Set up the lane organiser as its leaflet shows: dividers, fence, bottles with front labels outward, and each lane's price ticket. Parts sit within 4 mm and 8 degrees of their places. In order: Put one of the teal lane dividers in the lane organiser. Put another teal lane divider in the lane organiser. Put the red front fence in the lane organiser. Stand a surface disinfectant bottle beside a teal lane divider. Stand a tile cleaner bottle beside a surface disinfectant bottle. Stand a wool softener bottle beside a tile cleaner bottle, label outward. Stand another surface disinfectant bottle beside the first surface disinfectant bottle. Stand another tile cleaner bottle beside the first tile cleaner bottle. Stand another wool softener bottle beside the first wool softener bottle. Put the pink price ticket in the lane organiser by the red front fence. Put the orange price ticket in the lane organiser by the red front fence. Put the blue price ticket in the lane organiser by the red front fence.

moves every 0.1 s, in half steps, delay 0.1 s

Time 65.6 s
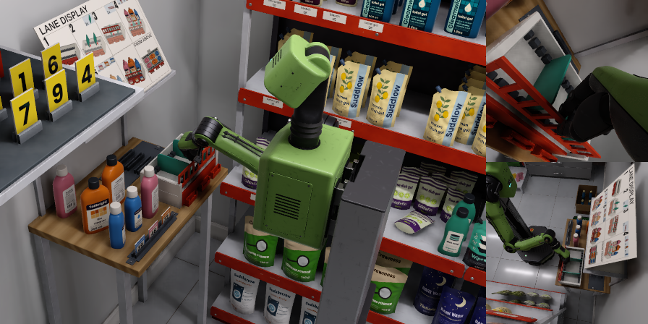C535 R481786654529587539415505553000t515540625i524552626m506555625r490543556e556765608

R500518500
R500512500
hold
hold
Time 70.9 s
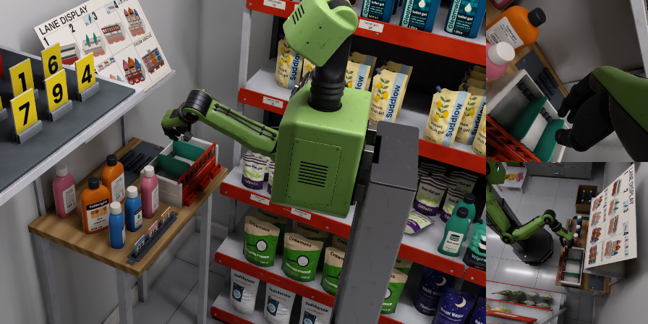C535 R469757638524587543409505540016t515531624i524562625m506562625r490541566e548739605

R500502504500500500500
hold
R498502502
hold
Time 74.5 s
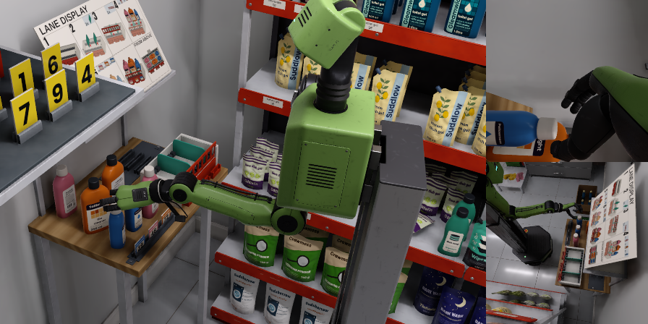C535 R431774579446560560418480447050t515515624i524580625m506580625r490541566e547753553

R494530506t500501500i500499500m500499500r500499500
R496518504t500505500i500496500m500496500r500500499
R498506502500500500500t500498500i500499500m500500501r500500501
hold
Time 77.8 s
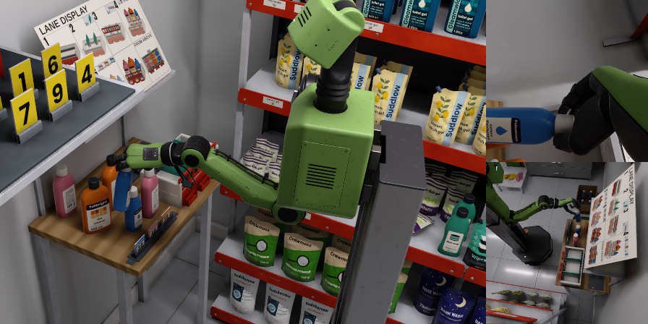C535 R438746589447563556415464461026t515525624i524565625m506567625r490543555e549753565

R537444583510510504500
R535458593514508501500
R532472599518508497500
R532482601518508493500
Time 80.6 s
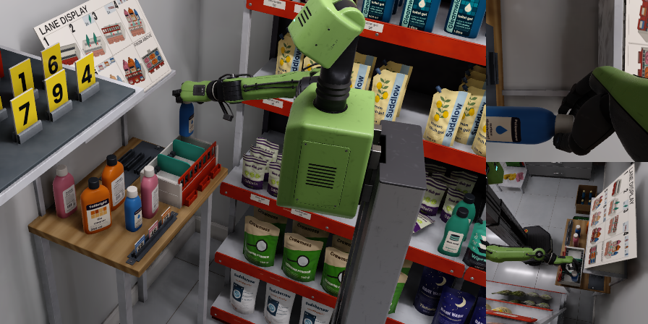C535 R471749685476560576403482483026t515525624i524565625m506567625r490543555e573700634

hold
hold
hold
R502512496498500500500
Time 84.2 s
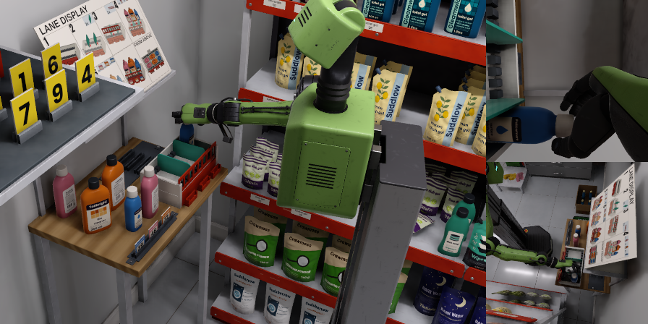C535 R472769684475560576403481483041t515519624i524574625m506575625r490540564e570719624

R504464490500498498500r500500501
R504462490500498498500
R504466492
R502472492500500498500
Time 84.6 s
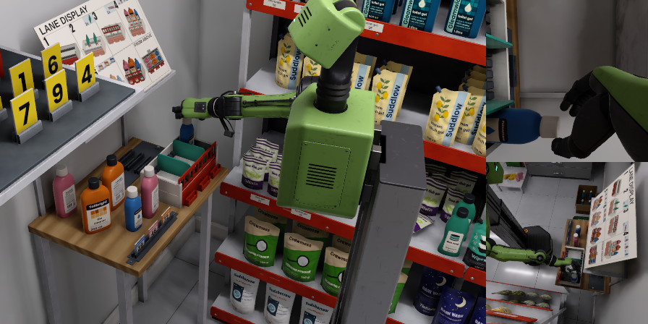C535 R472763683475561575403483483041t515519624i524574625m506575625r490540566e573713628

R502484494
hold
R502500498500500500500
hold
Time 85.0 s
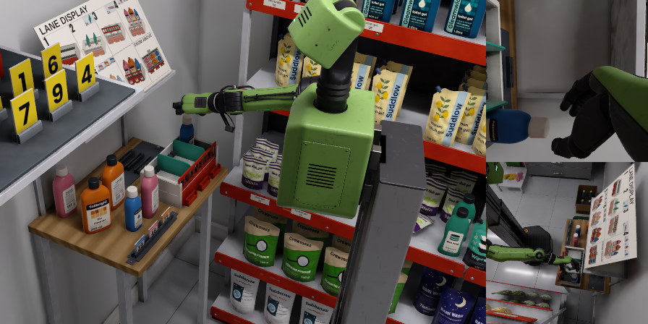C535 R473758682476561575403484482041t515519624i524574625m506575625r490540566e574708630

R498500496t500496500i500505500m500505500
R485500479500498502500t500491500i500510500m500510500
R472502457502496504500
R458502436502494506500
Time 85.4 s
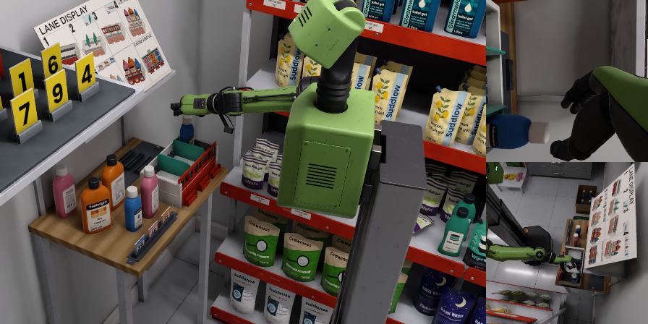C535 R471759679475561575403483481054t515513624i524582625m506582625r490540566e574709630

R451504424500492506500
R445504416500492508500
R445504414498494508500
R445504412498494506500
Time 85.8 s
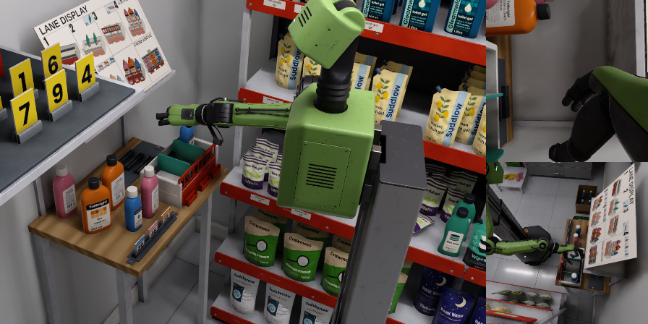C535 R460759663468560574405479477059t515510624i524584625m506584625r490540566e570721622

R445504412496496506500
R445502412496496506500
R445502412496496504500
R447504412494494502500
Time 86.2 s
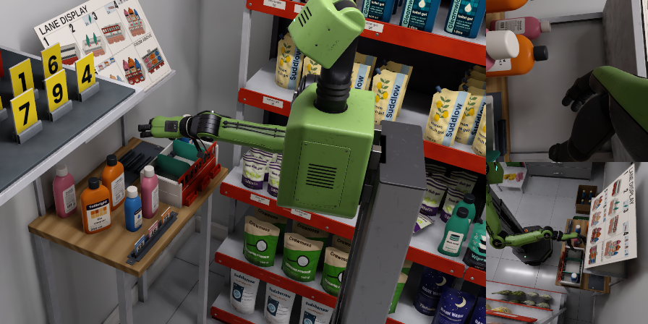C535 R448760645464560571407474474060t515510624i524584625m506584625r490540566e562735610

R447502410494494500500
R447500410494494498500
R447500410494494498500
R447502410492492496500
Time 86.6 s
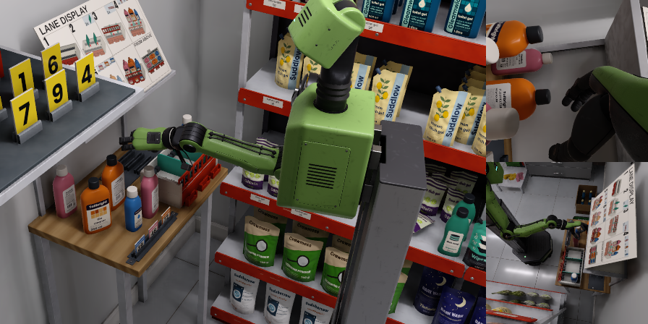C535 R437760626461564567408474472060t515510624i524584625m506585625r490540566e550745594

R447502410492490494500
R445500410494490492500
R443500412494488490500
R443500420492488490500
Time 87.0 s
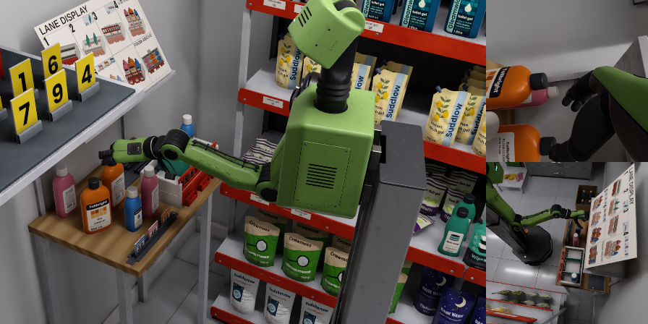C535 R425761608460568561409477466060t515510624i524584625m506585625r490540566e538749579

R445502432490490490500
R450504452490494490500
R459504472492498492500
R476504487
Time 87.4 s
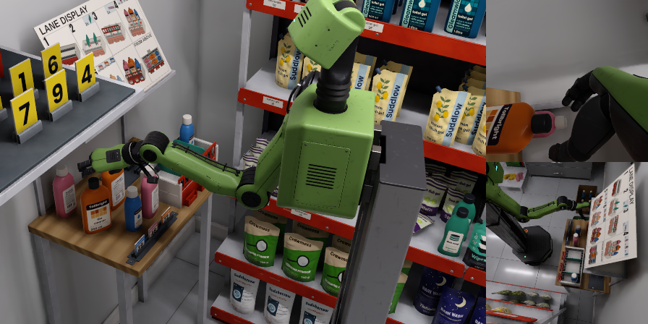C535 R414761596463575555409482462060t515510624i524584625m506585625r490540566e524747569

R492502494498500498500
hold
hold
R500516502506498504500t500506500i500495500m500496500
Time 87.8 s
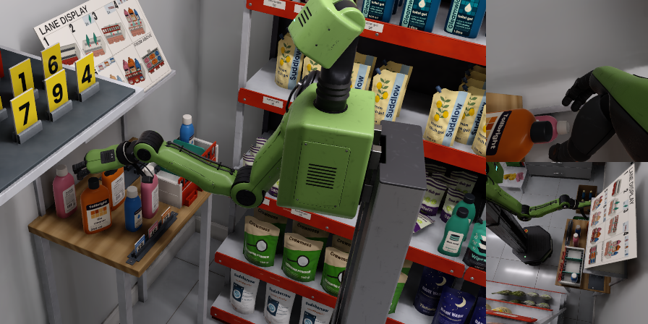C535 R412762595464576553409483462060t515510624i524584625m506585625r490540566e521745568

R500530506510496506500m500495500
R500540508514494507500t500505500i500495500m500495500
R496536508514494507500t500501500i500499500m501500500
R496536508514494507500t500505500i499497500m500498500r500500499
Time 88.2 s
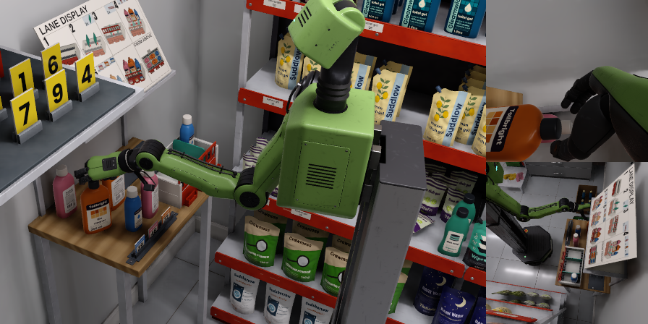C535 R412768596459571557411482458049t515515624i524579625m506580625r490540566e523746567

R496530506512496506500t500501500i500498500m500498500r500499500
R498520502506498504500t500505500i500497500m500497500r500500499
Rt500499500i501500500m500499500r500500501
Rt500498500i500501500
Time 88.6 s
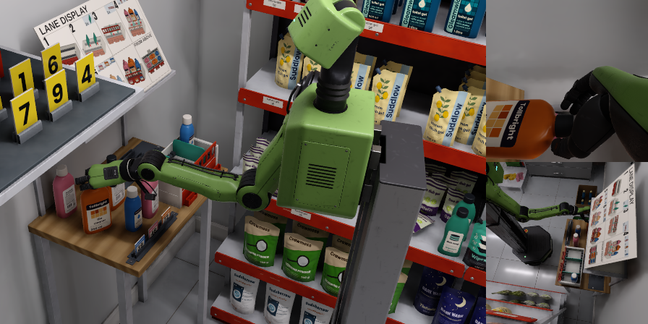C535 R411773597455565561413482455043t515519624i524576625m506577625r490540566e525747567

hold
Rt500504500i499496500m500496500
R500500500i500495500
Rt500505500i500495500m500496500
Rt500504500i500495500m500496500
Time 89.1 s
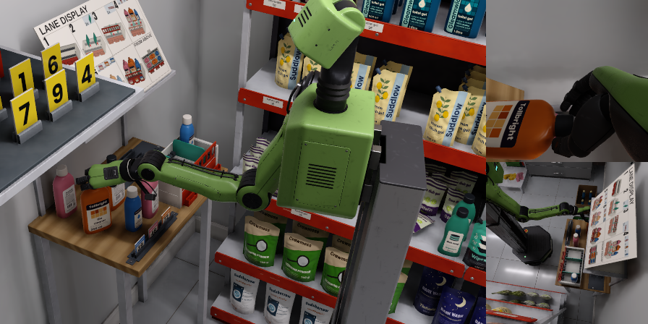C535 R411773597455565560413482455038t515521624i524573625m506574625r490540567e525747567

Rt500504500i500495500m500496500
Rt500504500i500495500m500496500
Rt500499500i500495500m500496500
Rt500499500i500495500m500496500
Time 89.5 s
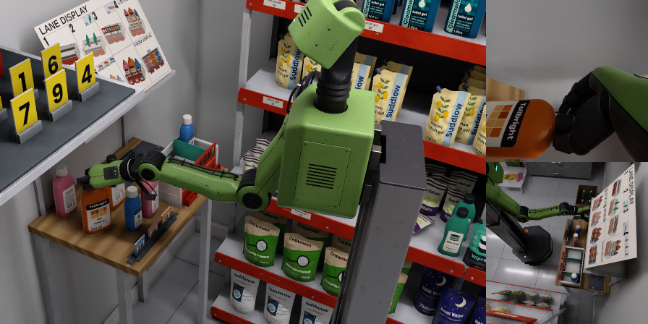C535 R411773597455565560413482455029t515524625i524567625m506569625r490540567e525747567

Rt500502500i500499500m500501500
Rt501509498i499498499m500498499r500500498
Rt501516496i499495498m500495498r500500497
Rt501518495i499492497m500492497r500500497
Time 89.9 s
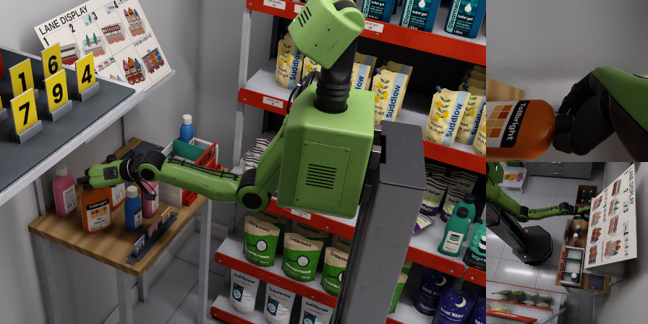C535 R411773597455565560413482455028t515525624i524566625m506568625r490540565e525747567

Rr500500497
Ri499491498r500500497
Rr500500497
Rr500500497
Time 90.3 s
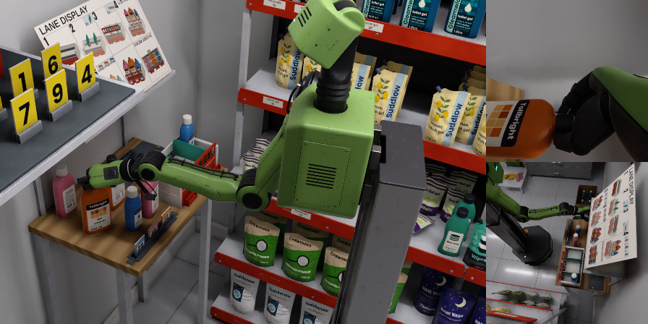C535 R411773597455565561413482455026t515526624i524565625m507568625r490540561e525747567

hold
R500496500r500501497
R502476500502500502500
R508450500
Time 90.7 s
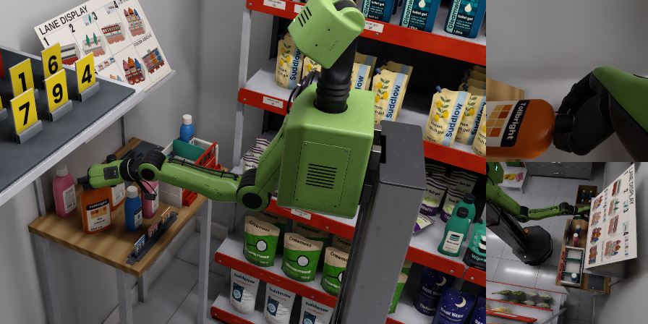C535 R411773597455566560413482455026t515526624i524565625m507568625r490540558e525747567

R526426505504500510500r500501499
R548416508507500516500
R560410512509500518500
R561408516509502516500r500501499
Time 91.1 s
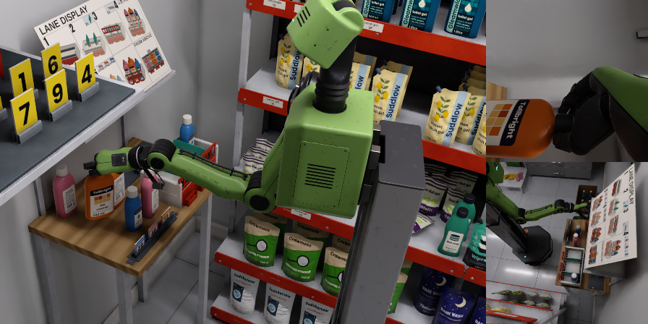C535 R416760598451561562414478454026t516526624i524565625m507568625r490542557e530749568

R561412520509502514500
R561416522508502512500
R563418520504504510500
R567420519498506510500
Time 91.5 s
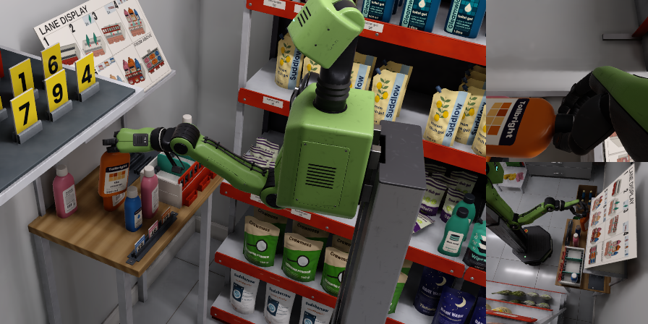C535 R430740602446551567416471454026t516526624i524565625m507568625r490543556e541751575

R575428519494506508500
R583436519492506508500
R589452517494502506500
R589464517496498504500
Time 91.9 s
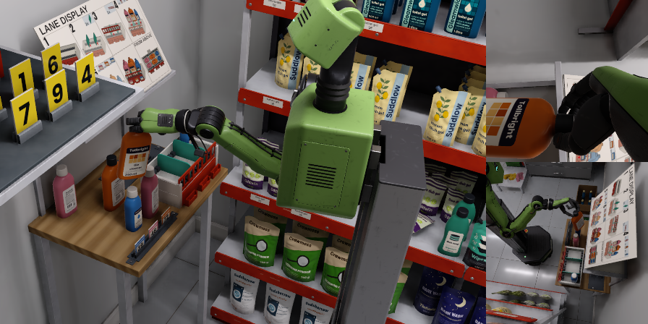C535 R447726606445551566416464459026t515526624i524565625m507568625r490543556e552748589

R576474513498488502500
R554478502500478500500
R530484491498470496500
R513486480496464492500
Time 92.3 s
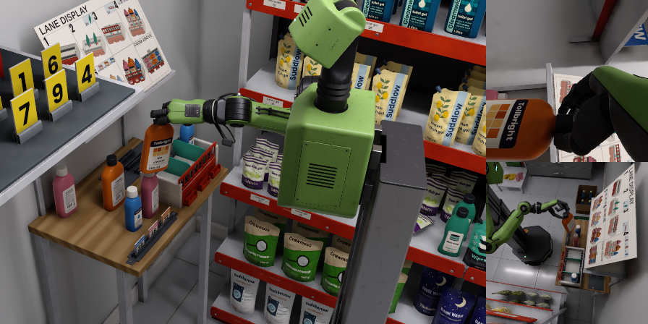C535 R461721607438552559422463450026t515525624i524565625m507568625r490543556e572726617

R501486476492464490500
R493484476491464486500
R491484478491466484500
R491482478491470480500
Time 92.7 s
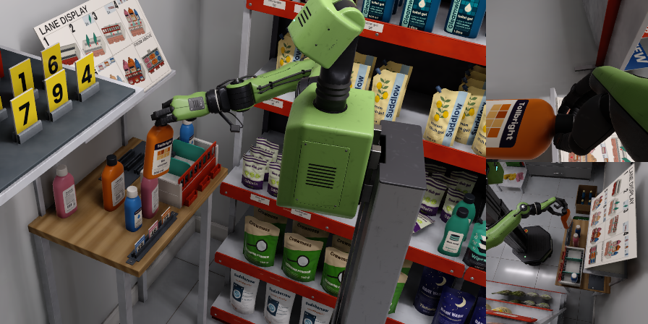C535 R460719602430560538434466433026t515525624i524565625m507568625r490543556e572690638

R493484480491476480500
R495484484493480480500
R496490490494488488500
hold
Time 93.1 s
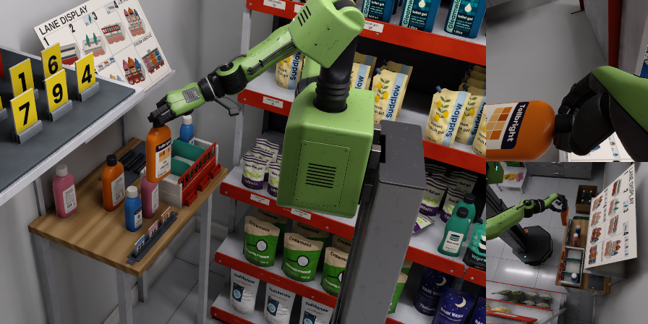C535 R459716597434572523442471424026t515525624i524565625m507568625r490543556e562661641

hold
R500496500500500500500
hold
hold
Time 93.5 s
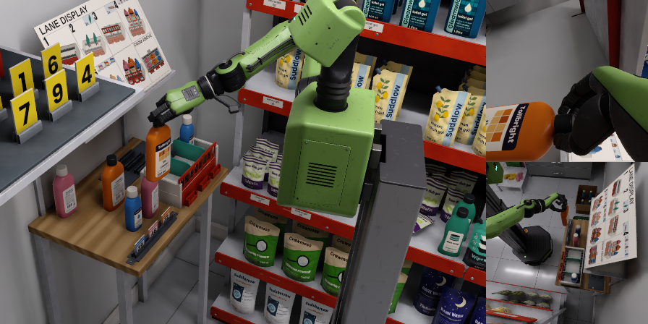C535 R459716598435573522442471424026t515525624i524565625m507568625r490543556e561658641

R500498496
hold
hold
hold
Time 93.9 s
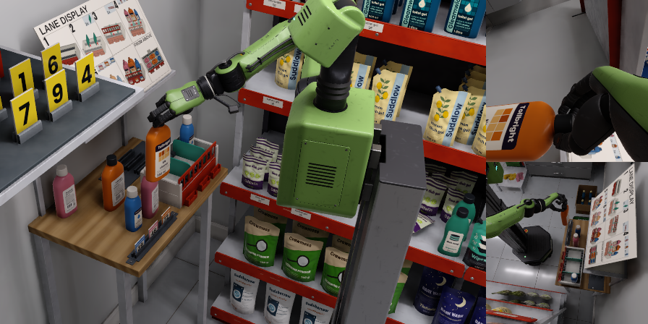C535 R459716597435572522442471424026t515525624i524565625m507568625r490543556e561658641

Rt502517496
hold
hold
hold
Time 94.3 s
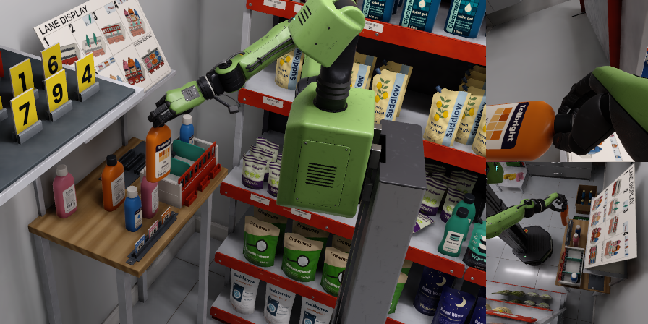C535 R459716597435572522442471424026t515525624i524565625m507568625r490543556e561658641

hold
hold
hold
R500500498e498498500
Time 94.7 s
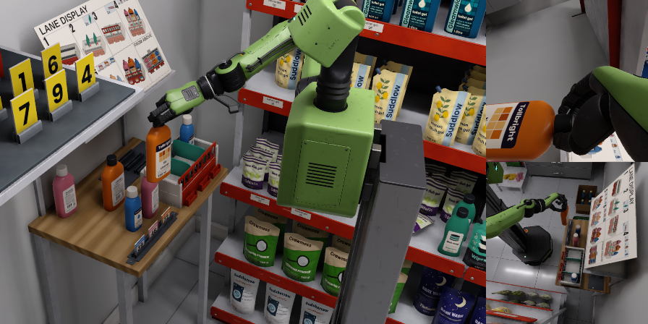C535 R459716597435572522442471424026t515525624i524565625m507568625r490543556e561658641

R500508498e498506500
R500522498e498520500
R500536498e500536500
R500546498e502548500
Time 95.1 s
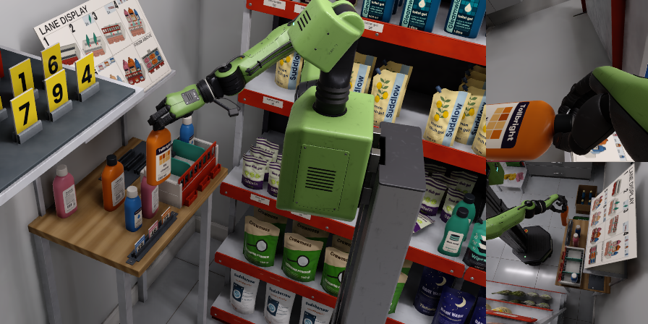C535 R459720597435573522442471424026t515525624i524565625m507568625r490543556e561660641

R500552498e504554500
R500550498e502552500
R498548498e500548500
R498546496e500546500
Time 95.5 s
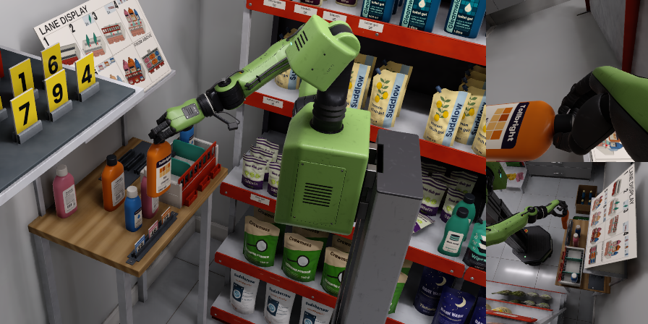C535 R459729597435573522442471424026t515525624i524565625m507568625r490543556e562672641

R498544496e500544500
R498544496e500544500
R498544498e500544500
R498542498e498542500
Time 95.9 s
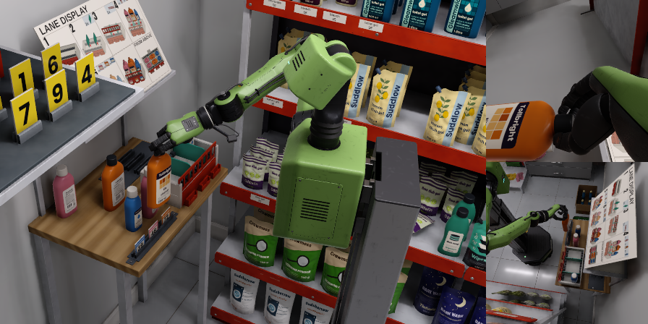C535 R459741597435572522442471424026t515525624i524565625m507568625r490543556e562682641

R498534496e496532498
R498520496e494518498
hold
hold
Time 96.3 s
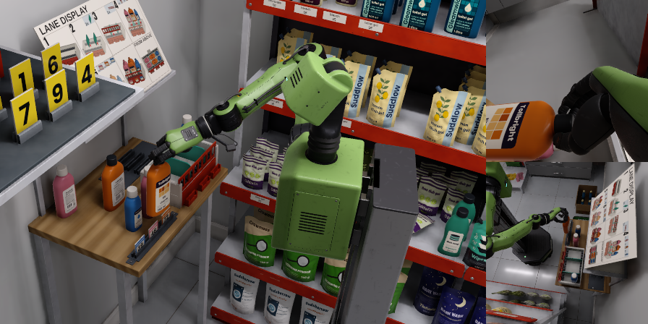C535 R459747597435573522442471424026t515525624i524565625m507568625r490543556e561689641

hold
hold
hold
hold
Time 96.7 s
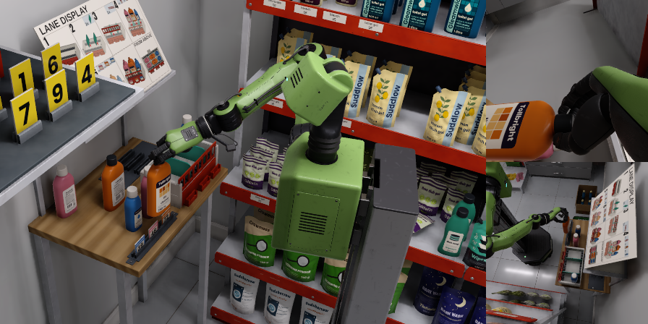C535 R459747597435573522442471424026t515525624i524565625m507568625r490543556e561689641

R494498504502486498500
R490498512504472496500
R489496522504466496500
R495494526502464496500
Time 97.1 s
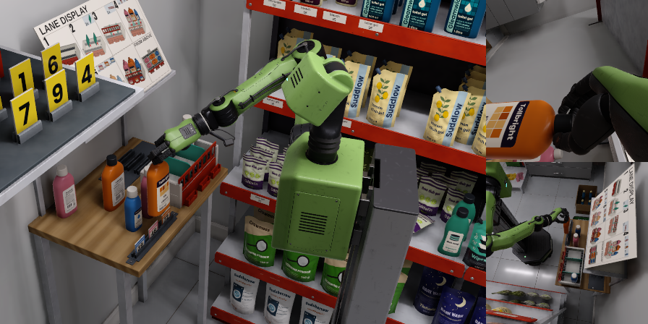C535 R458747599434573515452474416026t516526624i524565625m507568625r490543556e560686641

R501488532500462494500
R506484540498464492500
R512478554496466492500
R517474569496468494500
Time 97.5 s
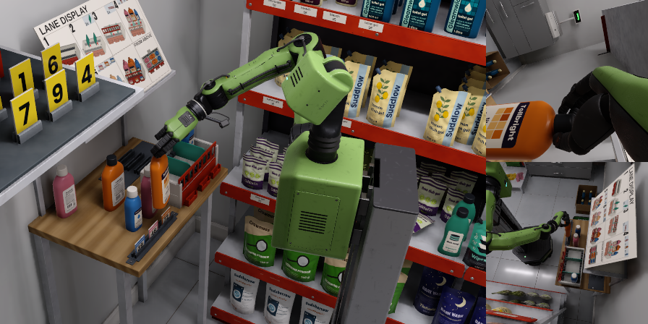C535 R458745605435576499472475407026t516526624i524565625m507567624r490543556e557681640

R519470587500476498500
R516470597504484502500
R510474602506496506500
R506478602506506510500
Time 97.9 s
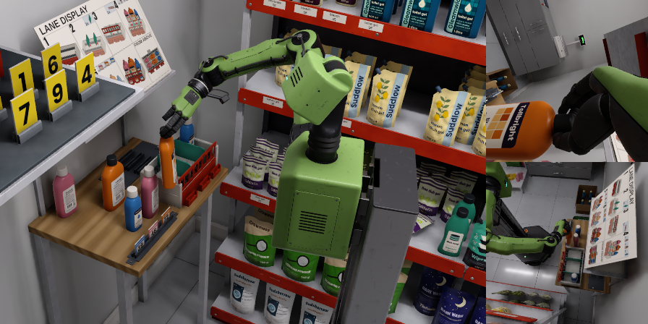C535 R461739624436576487490475404026t516526624i524565625m507567624r490543556e556678639

R504482602506514508500
R502484602506522506500
R500490602506528504500
R500494598504534504500
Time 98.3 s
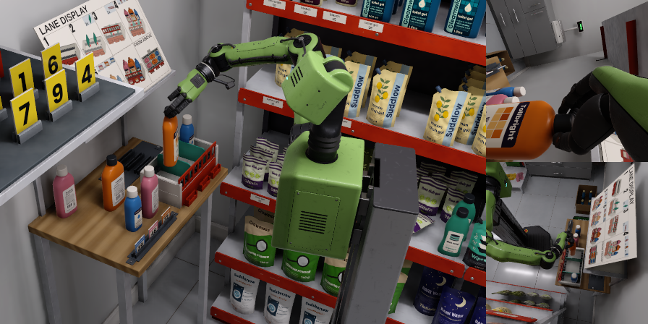C535 R462736646431573498480478405026t516525624i524565625m507567624r490543556e557681640

R503502590500536502500t500516495m499493498
R503510578500534500500
R502520558502528500500
R501526536502520500500
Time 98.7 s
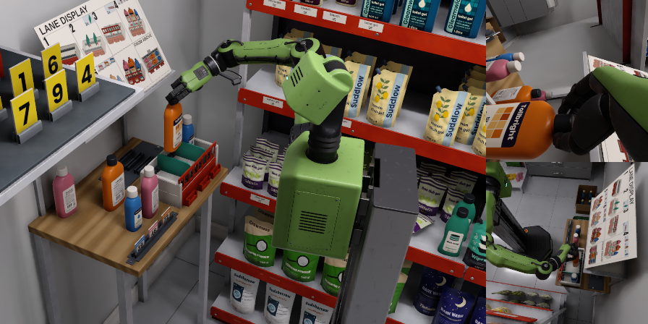C535 R463737665432572515458479412026t516525624i524565625m506567625r490543556e559685640

R501518516500512500500
hold
hold
hold
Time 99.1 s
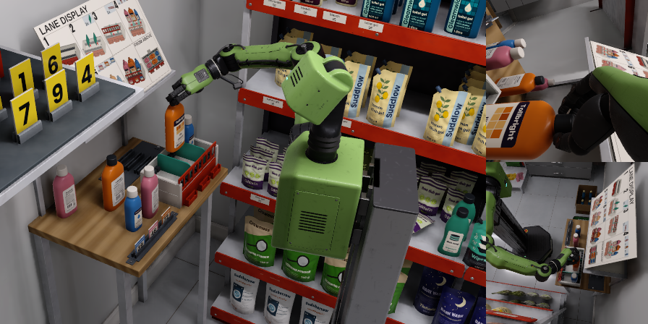C535 R463741669433572520451479415026t515525624i524565625m506567625r490543556e560687641

hold
hold
hold
hold
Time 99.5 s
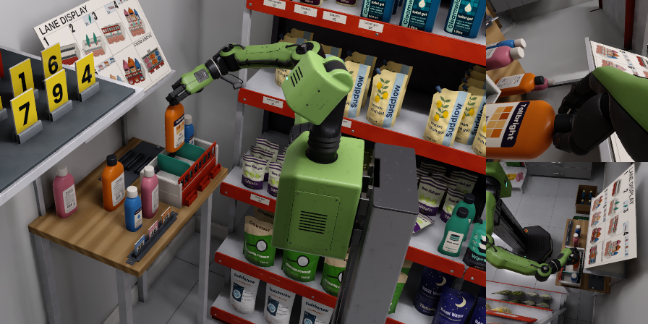C535 R463741669433572520451479415026t515525624i524565625m506567625r490543556e560687641

hold
R500510498504500502500t499516496
R500524496506500502500
R502534494506500502500
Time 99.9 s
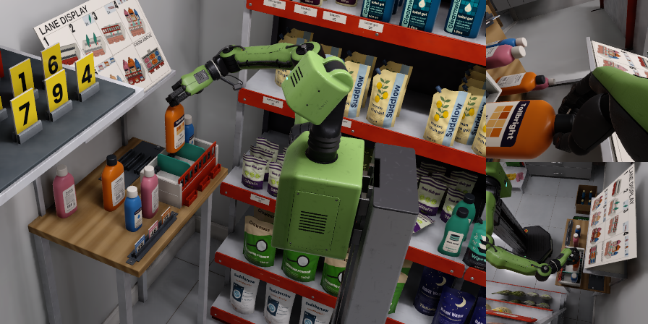C535 R463742669433571521451480415026t515525624i524565625m506567625r490543556e560688641

R504536496504502502500
R504536494502504502500
R504534494502504502500
R502532494502504502500
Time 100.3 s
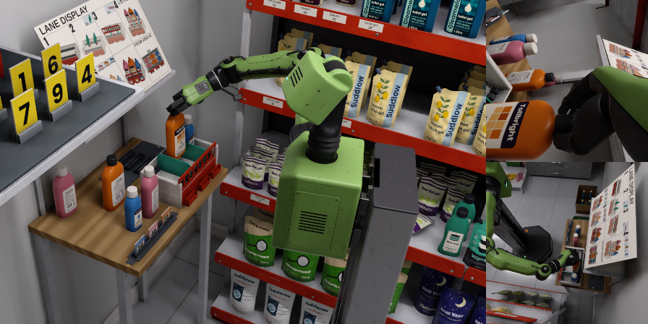C535 R464750668432569525450481415026t515525624i524565625m506567625r490543556e562692641

R502528494502504502500
R502516496
R502504498502502500500
hold
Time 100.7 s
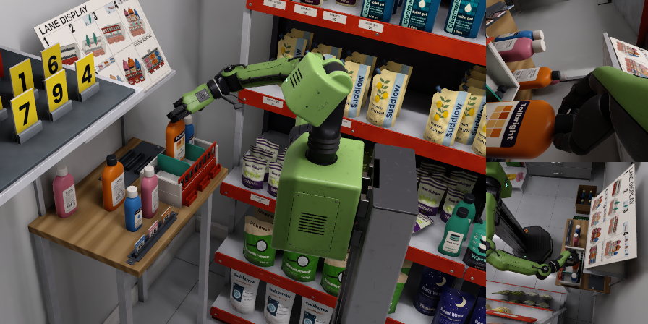C535 R464755667432568527448482416026t515525624i524565625m506567625r490543556e563696641

hold
hold
hold
hold
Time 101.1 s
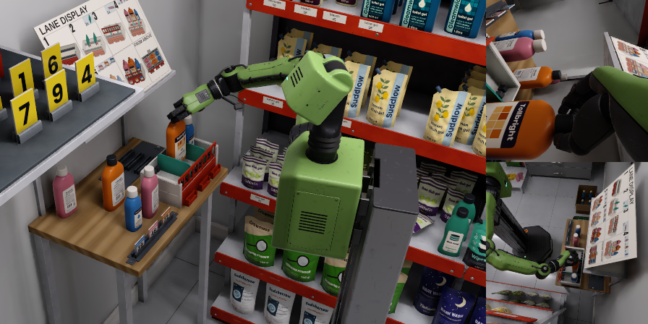C535 R464756667432568527448482417026t515525624i524565625m506567625r490543556e564696641

hold
R500496498500500502500
R500502498500502504500
R500510498500502506500
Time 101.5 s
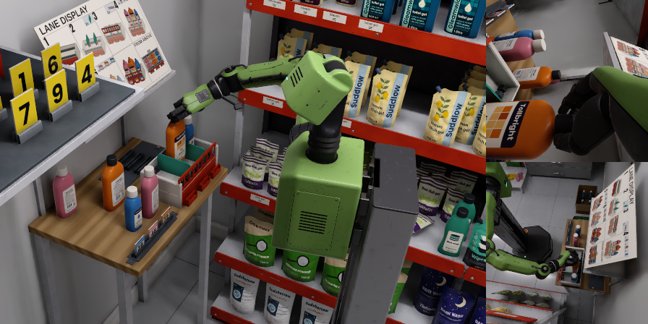C535 R464755667432568527448482417026t515525624i524565625m506567625r490543556e564696641

R502514498502502506500
R502514498502504504500
R502512496502504502500
R502512494
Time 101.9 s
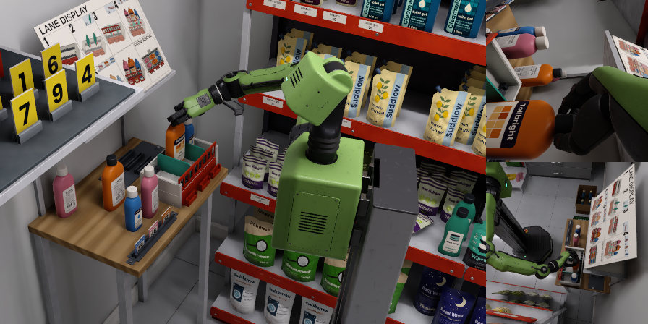C535 R464759667430566529447480418026t515525624i524565625m506567625r490543556e566700641

R502510496
R500502498
hold
hold
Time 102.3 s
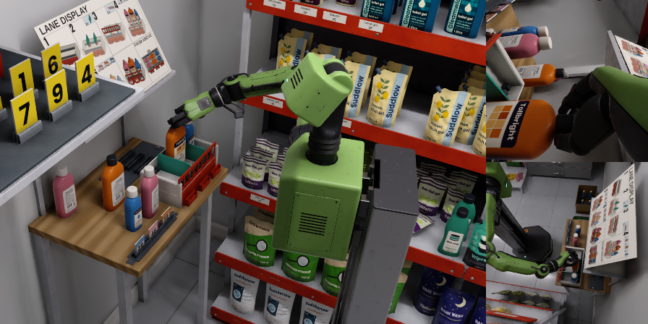C535 R465760667430565530446480418026t514525624i524565625m506568625r490543556e566702641

R500494500t502516496i499491497
R500488502
R498486502
R500488502502498502500
